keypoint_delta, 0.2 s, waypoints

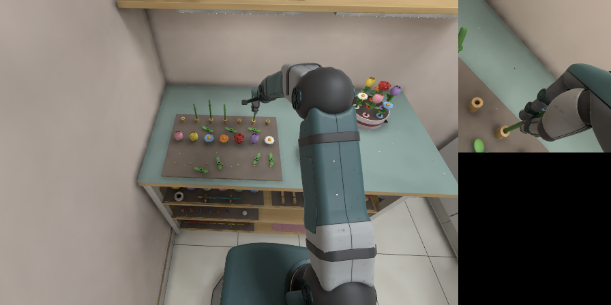R 113 687 701, 0 100 0, -9 0 100, 0, tips 14 40 125, 24 51 126, 6 56 125. Camera 790, 0 82 57, 100 0 0

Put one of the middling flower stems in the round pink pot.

R503468498500500500500500500t501504499i500501499m500499500
